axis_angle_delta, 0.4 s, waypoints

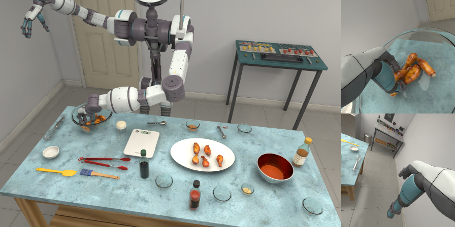R 192 -740 449, 1 0 -100, 94 -34 1, 119, tips 21 -14 152, 30 130 154, 6 130 155. L 529 -281 29, 3 -5 -100, 39 92 -4, 48, tips 21 -24 153, 30 -92 154, 6 -92 155. Base. Camera 1605 469 1060, -78 -16 -61, -22 97 3

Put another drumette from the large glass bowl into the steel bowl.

right position: 0.0 0.0 0.0; thumb: 0.0 0.0 0.0; index: 0.0 0.0 0.0; middle: 0.0 0.0 0.0
left position: -0.6 -0.1 -0.5; rotation: -0.05 -0.02 -1.00 2.0; gripper: 4.8; thumb: 0.0 0.0 0.0; index: 0.0 0.0 0.0; middle: 0.0 0.0 0.0
base: 0.0 0.0 0.0
